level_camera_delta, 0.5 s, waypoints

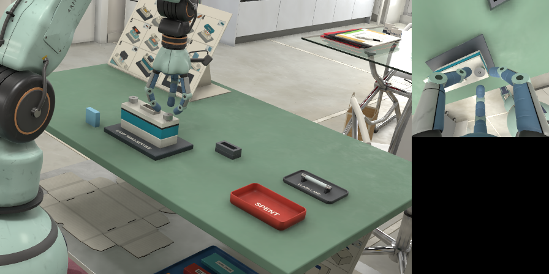R -37 527 1389, 0 100 0, -15 0 -99, 38, tips 0 -27 147, 23 14 147, -23 13 147. Base. Camera 629, 4 40 92, 99 -10 0

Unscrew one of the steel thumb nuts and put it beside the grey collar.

R500512501501511500501t500500500i500500500m500500500 B500500500
